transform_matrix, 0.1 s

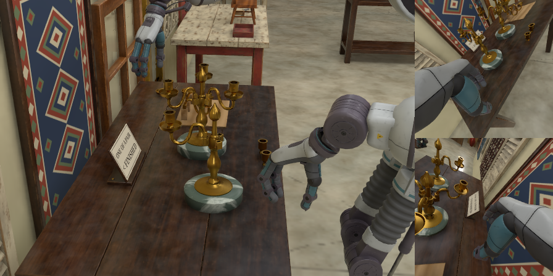R 769 -174 237, -1 1 -100, 33 94 0, 86, tips 21 4 153, 30 111 155, 5 111 154. L 311 407 136, -1 0 -100, -88 47 1, 50, tips 21 -23 153, 30 -93 154, 6 -93 154. Camera 371 1400 741, 12 -90 -43, -99 -14 1
right matrix: -0.944 0.329 -0.011 0.769 0.329 0.944 0.006 -0.174 0.012 0.002 -1.000 0.237; gripper: 0.086; thumb: 0.021 0.004 0.153; index: 0.030 0.111 0.155; middle: 0.005 0.111 0.154
left matrix: -0.470 -0.883 -0.013 0.311 -0.883 0.470 -0.003 0.407 0.009 0.010 -1.000 0.136; gripper: 0.050; thumb: 0.021 -0.023 0.153; index: 0.030 -0.093 0.154; middle: 0.006 -0.093 0.154

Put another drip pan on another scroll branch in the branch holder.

right matrix: -0.901 0.435 -0.005 0.781 0.435 0.901 0.007 -0.230 0.008 0.004 -1.000 0.214; gripper: 0.087; middle: 0.005 0.110 0.154
left matrix: -0.470 -0.883 -0.014 0.312 -0.883 0.470 -0.003 0.408 0.009 0.012 -1.000 0.136; index: 0.030 -0.092 0.154; middle: 0.006 -0.094 0.155
